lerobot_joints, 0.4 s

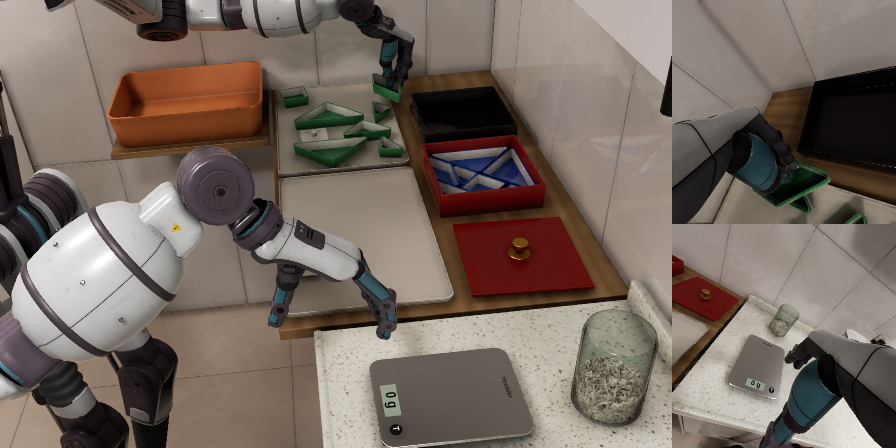R joints 34 35 -35 121 28 -85 31, 597 -121 203, 0 0 -100, 97 26 0, 119, tips 21 -14 152, 30 130 154, 6 130 154. L joints -16 50 31 96 27 -75 54, 393 816 105, -5 -6 -100, -40 -91 7, 0, tips 22 -49 153, 34 -66 154, 9 -67 154. Torso joints 569. Base. Camera 899 -774 864, -32 75 -58, 93 36 -6
{"right_j1.pos": 33.5, "right_j2.pos": 35.0, "right_j3.pos": -34.8, "right_j4.pos": 120.5, "right_j5.pos": 28.5, "right_j6.pos": -84.9, "right_j7.pos": 31.5, "right_grip.pos": 100, "right_thumb_x.pos": 21.3, "right_thumb_y.pos": -13.6, "right_thumb_z.pos": 151.9, "right_index_x.pos": 29.9, "right_index_y.pos": 129.6, "right_index_z.pos": 153.6, "right_middle_x.pos": 5.8, "right_middle_y.pos": 130.3, "right_middle_z.pos": 154.5, "left_j1.pos": -16.5, "left_j2.pos": 50.4, "left_j3.pos": 30.7, "left_j4.pos": 95.6, "left_j5.pos": 27.4, "left_j6.pos": -75.3, "left_j7.pos": 53.8, "left_grip.pos": 0, "left_thumb_x.pos": 21.5, "left_thumb_y.pos": -48.6, "left_thumb_z.pos": 152.6, "left_index_x.pos": 33.8, "left_index_y.pos": -66.3, "left_index_z.pos": 154.4, "left_middle_x.pos": 8.8, "left_middle_y.pos": -67.1, "left_middle_z.pos": 153.8, "t1.pos": 568.7, "forward.pos": 0.0, "left.pos": 0.0, "turn_left.pos": 0.0}

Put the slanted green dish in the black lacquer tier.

{"right_j1.pos": 33.5, "right_j2.pos": 35.0, "right_j3.pos": -34.8, "right_j4.pos": 120.5, "right_j5.pos": 28.5, "right_j6.pos": -84.9, "right_j7.pos": 31.5, "right_grip.pos": 100, "right_thumb_x.pos": 21.2, "right_thumb_y.pos": -13.5, "right_thumb_z.pos": 151.9, "right_index_x.pos": 30.0, "right_index_y.pos": 129.5, "right_index_z.pos": 153.6, "right_middle_x.pos": 5.7, "right_middle_y.pos": 130.2, "right_middle_z.pos": 154.5, "left_j1.pos": -7.9, "left_j2.pos": 56.8, "left_j3.pos": 18.2, "left_j4.pos": 90.1, "left_j5.pos": 41.5, "left_j6.pos": -62.0, "left_j7.pos": 31.2, "left_grip.pos": 0, "left_thumb_x.pos": 23.5, "left_thumb_y.pos": -64.5, "left_thumb_z.pos": 146.4, "left_index_x.pos": 31.6, "left_index_y.pos": -57.9, "left_index_z.pos": 150.8, "left_middle_x.pos": 8.1, "left_middle_y.pos": -59.7, "left_middle_z.pos": 150.4, "t1.pos": 568.7, "forward.pos": -0.1, "left.pos": 0.1, "turn_left.pos": 0.0}
